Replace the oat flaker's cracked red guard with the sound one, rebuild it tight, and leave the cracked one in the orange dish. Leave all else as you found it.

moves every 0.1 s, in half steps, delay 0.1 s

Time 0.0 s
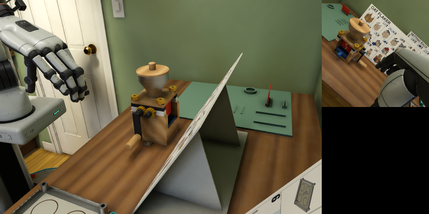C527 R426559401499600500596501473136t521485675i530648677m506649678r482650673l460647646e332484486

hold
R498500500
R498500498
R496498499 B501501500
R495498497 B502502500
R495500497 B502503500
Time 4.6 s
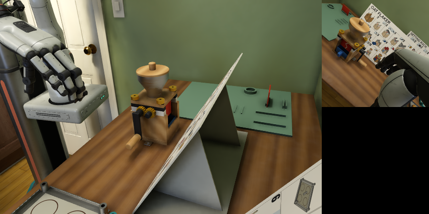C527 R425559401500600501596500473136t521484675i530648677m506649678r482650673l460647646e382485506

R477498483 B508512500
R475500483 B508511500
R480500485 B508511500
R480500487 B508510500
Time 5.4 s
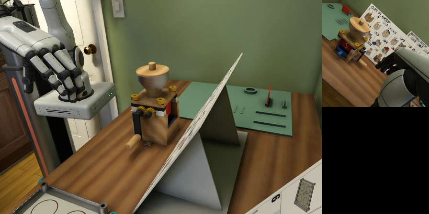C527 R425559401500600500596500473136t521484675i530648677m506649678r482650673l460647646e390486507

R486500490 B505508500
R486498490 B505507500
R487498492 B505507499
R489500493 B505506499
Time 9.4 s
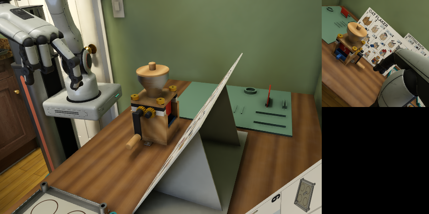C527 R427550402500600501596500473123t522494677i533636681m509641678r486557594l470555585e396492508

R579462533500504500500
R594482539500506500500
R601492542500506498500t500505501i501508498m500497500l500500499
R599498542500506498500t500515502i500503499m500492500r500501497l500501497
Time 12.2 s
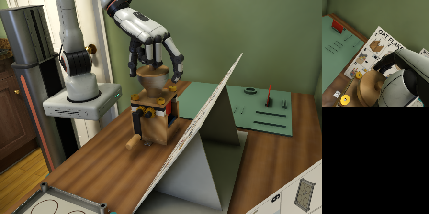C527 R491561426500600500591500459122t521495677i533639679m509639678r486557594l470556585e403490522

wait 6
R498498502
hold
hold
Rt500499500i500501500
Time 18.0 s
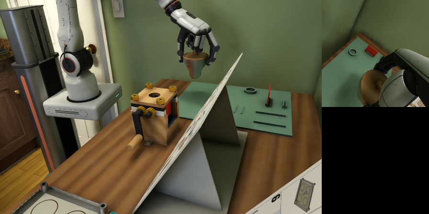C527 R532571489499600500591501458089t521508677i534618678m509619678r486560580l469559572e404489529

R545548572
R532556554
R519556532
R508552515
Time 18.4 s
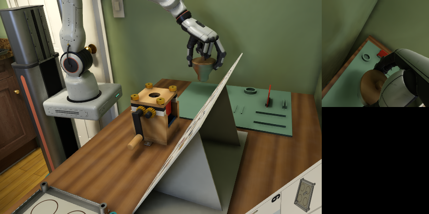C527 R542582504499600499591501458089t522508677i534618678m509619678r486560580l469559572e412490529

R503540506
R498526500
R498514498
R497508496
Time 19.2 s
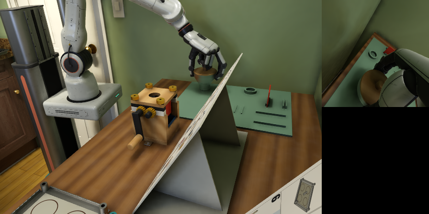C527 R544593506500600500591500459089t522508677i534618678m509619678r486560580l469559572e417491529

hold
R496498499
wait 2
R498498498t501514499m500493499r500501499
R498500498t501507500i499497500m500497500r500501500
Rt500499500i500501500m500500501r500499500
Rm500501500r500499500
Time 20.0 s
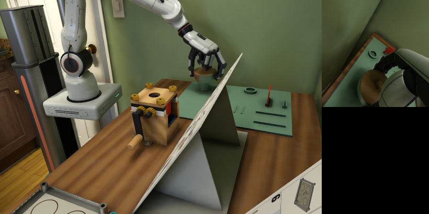C527 R544593506500600500591500459090t522508677i534619678m509620678r486561580l469559572e416491529

Rt500499500i500502500m500502500
Rt500499500i500502500m500502499
Rt500497500i500504500m500503500
Rt499490500i500512500m500512500r500500505l500499502
Rt499486500i500517500m500516500r500499505l501497507
Rt500490500r500498511l501498505
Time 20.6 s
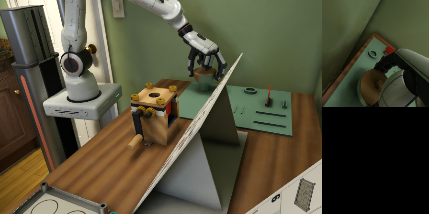C527 R543593506500600500591500459101t522502677i534625678m509625678r486559580l469559572e416491529

Rt500497500l501498508
Rt500502500r500499506
Rr500500503l501499506
R498484500r500500502l500500503
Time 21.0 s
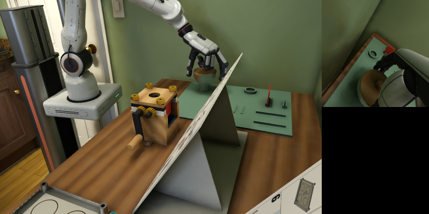C527 R543593506500600500591500459123t521494677i534638678m509638678r486557591l470556581e417491529

R498462500r500500502l500500502
R498442500
R498434498
R497426496
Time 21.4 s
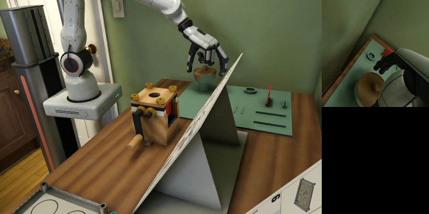C527 R543586506500600500591500458122t521495677i534638678m509638678r486557594l469556584e414490529

R493420493
R478416477
R462424457499500496500
R445444437499500494500
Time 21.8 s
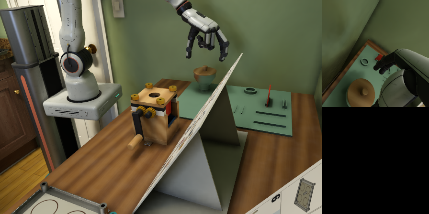C527 R542570504500600500591500458122t521494677i534638678m509638678r486557594l469556585e409490530

R431472425499500494500
R425490416499500492500
R425500416499500492500
R425502416499500494500
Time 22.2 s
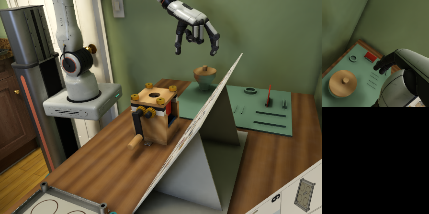C527 R528562489506600500591494459122t521494677i534638678m509638678r486557594l469556585e396489532

R425504416499502494500
R425504416499502492500
R425504416497502494500
R425504416497502494500
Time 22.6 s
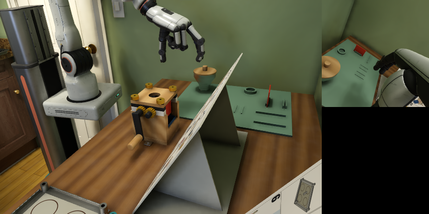C527 R513563471513599500590488459122t521494677i534638678m509638678r486557594l469556585e388489537

R426504418497500494500
R426504418497500494500
R426506418499502494500
R426506418499502494500
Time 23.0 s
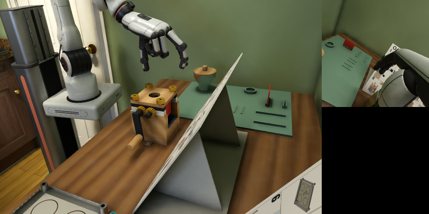C527 R497563453519598499589482459122t521494677i534638678m509638678r486557594l469556585e389490541

R428506417497500494500
R428506417497500496500
R428506419499500496500
R433506427499500496500
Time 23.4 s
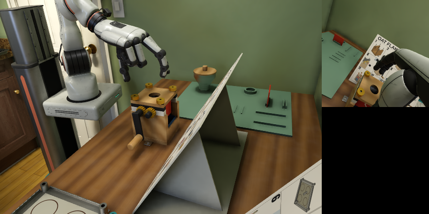C527 R481564435526597498588476459122t521494677i534638678m509638678r486557594l469556585e395489538

R445506439499502496500
R457504452500502498500
R471502466500500498500
R483502480
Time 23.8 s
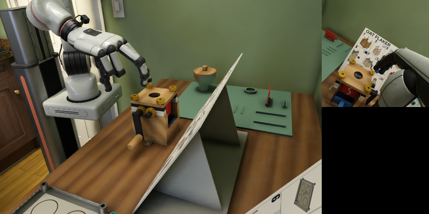C527 R469565421530595498587472459122t521495677i534638678m509638678r486557594l469556585e398489529

hold
hold
R500498502
hold
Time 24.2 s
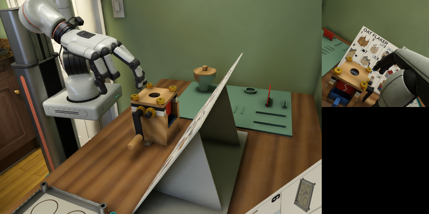C527 R467565418531595498586471459122t521495677i534638678m509638678r486557594l469556585e398489527

hold
R502498502
hold
hold
R500500502
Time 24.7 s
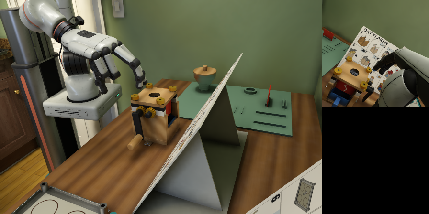C527 R467565418530595497587471459122t521495677i534638678m509638678r486557594l469556585e398489527

Rt510505501i500505498m500502500
Rt548531499i501523492m500516500r500499511l500500502
Rt578572481i502541481m499536497r497517554l499502527
Rt571606453i503548472m498565477r491580575l487536559
Rt521616434i503541469m497556474r489640536l475597548
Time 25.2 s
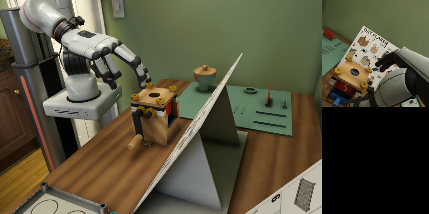C527 R467565418530595497586471459114t569523676i535661670m509656678r486555612l469554591e398489527

Rt483585446i502525478m498533479r492628491l472615506
Rt479541472i500510490m499514487r498559479l485570487
Rt489511493i497495505m500504496r501513490l498518489
Rt498489509i489462530m499466521r501484512l501498501
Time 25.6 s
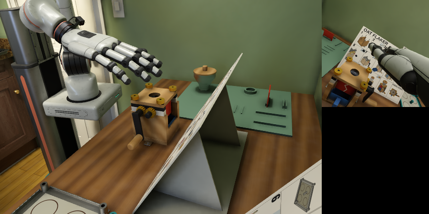C527 R467565418530595498587471459044t589641608i538702640m506711652r475697646l443666630e398489527

Rt489469518i486416542m499397525r504428522l503471515
Rt472450517i490385529m501359477r508373488l516414504
Rt454440500i497405508m503391435r509383444l523397465
Rt456451490i502448495m503451439r506437427l517426442
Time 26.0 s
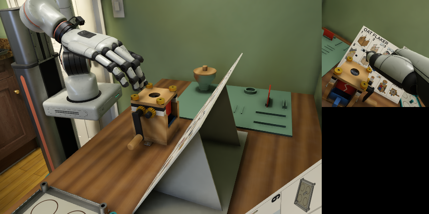C527 R467565418530595497587472459000t574614626i523623682m506610672r480619669l451628647e398489527

Rt473470491i501485496m501491473l511476454
Rt487487495i500495499r501499484
Rt495496497m500500494r500501495l501500493
R501506506t498497497i499502501m500499497l500501495
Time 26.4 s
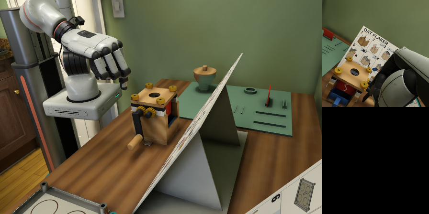C527 R467565418530595497587471459000t532565617i524571677m508562611r486556596l468554590e398489527

R503518510i500501501m501499497
R506526513i500499500m500500498
R506528515
R506526513498500500500
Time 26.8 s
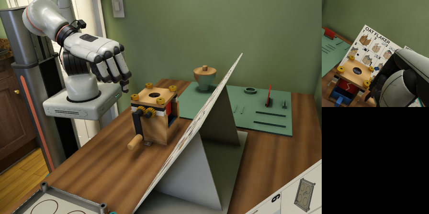C527 R468569420530595498587472459000t530562614i524570678m509561607r486557594l468555585e398489527

R504522512i500499500
R501514490
R498506458
R515500447
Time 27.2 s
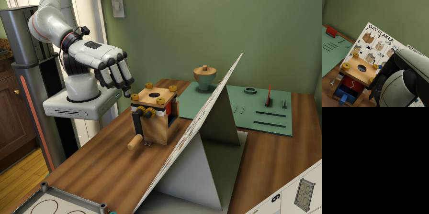C527 R469573421530595497587471459000t530562614i524568677m508562606r486557594l468555585e398489527

R541500462
R551500491
R543498518
R523496531
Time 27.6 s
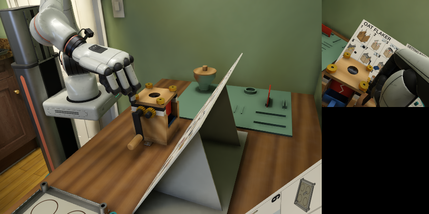C527 R475574413530595498587472459000t530562614i525567676m508562606r486557594l468555585e401490517

R501496534
R493498535
R495500533i501496499
R495500535
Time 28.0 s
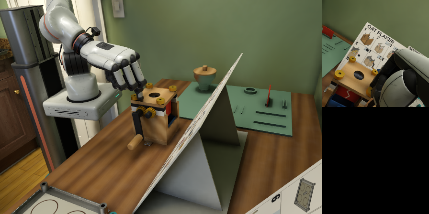C527 R478574419530595497586471459000t530562614i523575679m508562606r486557594l468555585e400489523

R488500540i501492498
R468498529i501492497
R443496500
R449498471i500501501
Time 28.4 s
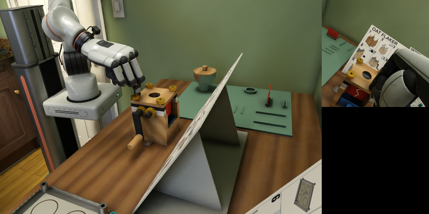C527 R475574426530595496586471459000t530562614i525566676m508562606r486557594l468555585e398489530

R478500449i500502501
R513502448i499503501
R537502462i499502501
R543500488
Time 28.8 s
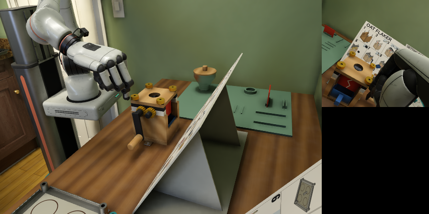C527 R469574418530595497586471459000t530562614i525566676m508562606r486557594l468555585e399489523

R536498513
R526496527i499503501
R519498536
R507498535
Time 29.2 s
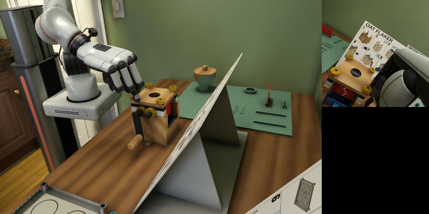C527 R477574416530595497587472459000t530562614i524571678m508562606r486557594l468555585e400490521

R497498533i501495498
R486498526i501494498
R477498520i501494498
R465498511i501493498
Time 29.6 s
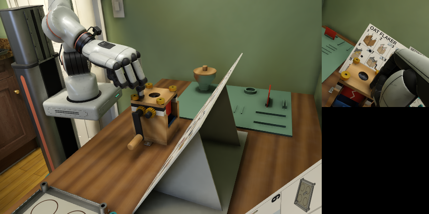C527 R478574422530595497587471459000t530562614i523575679m508562606r486557594l468555585e399489526

R455498498
R456498476i501491497
R467498450i500492497
R499502454i500498499
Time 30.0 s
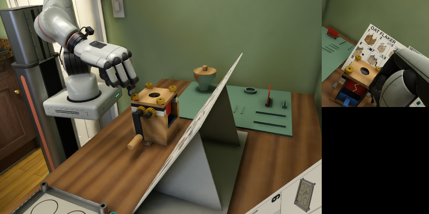C527 R471573423531595496587471459000t530562614i525567676m508562606r486557594l468555585e398489528

R532502467i500500501
R543498488
R536498513i500502501
R526496529i500503501
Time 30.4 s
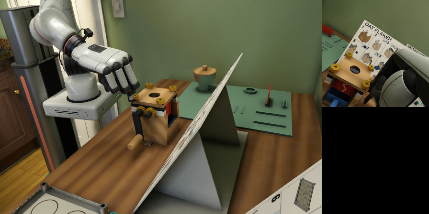C527 R474574414530595498587472459000t530562614i525566676m508562606r486557594l468555585e400490519

R519498536
R507498535
R497498533i500494498
R486498528i500493498
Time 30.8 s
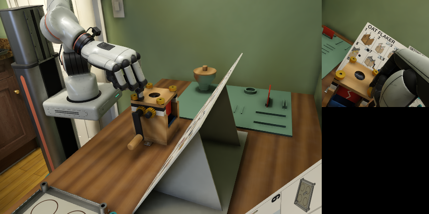C527 R479574419530595497587471459000t530562614i524574679m508562606r486557594l468555585e400489523

R477498521i501492497
R465498509i501491497
R455498498i501492497
R460498491
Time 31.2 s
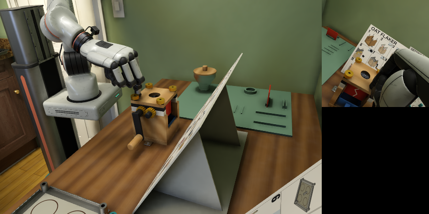C527 R475574424531595497587471459000t530562614i524569677m508562606r486557594l468555585e398489528

Ri500498499
R496502501i500499500
R500500502
Ri500502501
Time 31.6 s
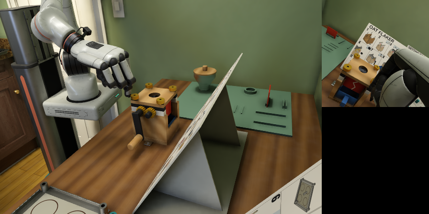C527 R470574423530595497586471459000t530562614i525564675m508562606r486557594l468555585e398489528

R496498486i499504501
R491500465
R506500457
R531500465
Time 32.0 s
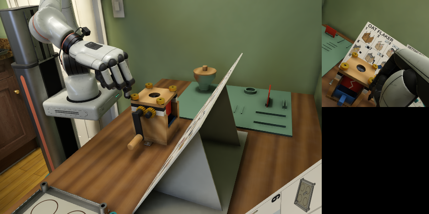C527 R469574419530595497587471459000t530562614i525567676m508562606r486557594l468555585e399489525

R543498488
R536498513i499504502
R524496527i499504502
R517498532i500502501
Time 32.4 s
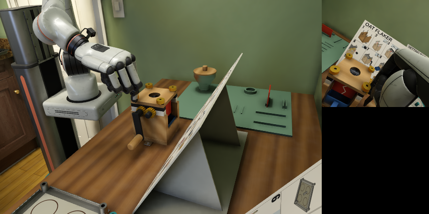C527 R476574415529596497587472459000t530562614i524570677m508562606r486557594l468555585e400490520

R507498531i501497499
R498500531i501493498
R487498524
R479498519
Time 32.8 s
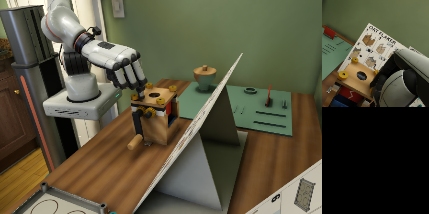C527 R478574421530595497587471459000t530562614i523576679m508562606r486557594l468555585e399489525

R467498511i501490497
R456498500i502488496
R454498476i502487496
R467500450i501489496
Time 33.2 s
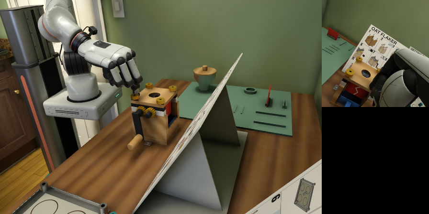C527 R474574425531595497587471460000t530562614i524570678m508562606r486557594l468555585e398489529

R501502453i500499500
R531500465i499504501
R541498488
R536498513
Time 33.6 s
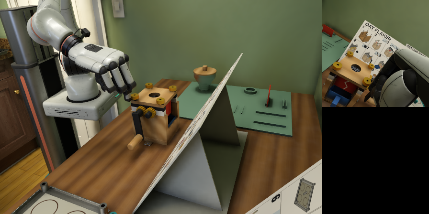C527 R472574415530595497587471459000t530562614i525564676m508562606r486557594l468555585e400490520

R526496529i500503501
R520498538i499503501
R510500539i500501500
R497500537i500497499
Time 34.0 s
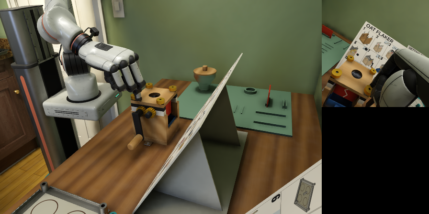C527 R478574417530595497587471459000t530562614i524572678m508562606r486557594l468555585e400489522

R486498528i501495499
R475498522
R465498509i501493498
R455498498i501493498
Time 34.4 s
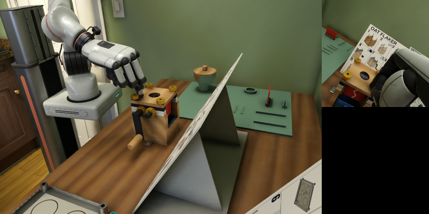C527 R477574424530595497587471459000t530562614i524575679m508562606r486557594l468555585e398489527

R456498476i500493498
R467498452i500494498
R501502453i500499499
R534500467i500501500
